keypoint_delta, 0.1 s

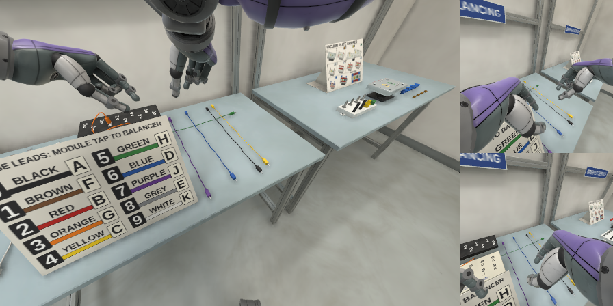R -106 147 346, -45 89 13, 34 3 94, 14, tips 15 26 125, 15 68 126, 6 44 74, -10 40 66. L -200 148 288, 64 77 0, 0 0 -100, 16, tips 15 -25 124, 15 -69 126, 6 -44 74, -10 -40 66. Base. Head 0 46. Camera 510, 0 72 70, 100 0 0

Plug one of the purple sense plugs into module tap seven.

R498501502500500499501500499t500500500i500500500m500500500r500501500 L498501502500500499501500499t500500500i500500500m500500500r500499499 B485489492 E500500
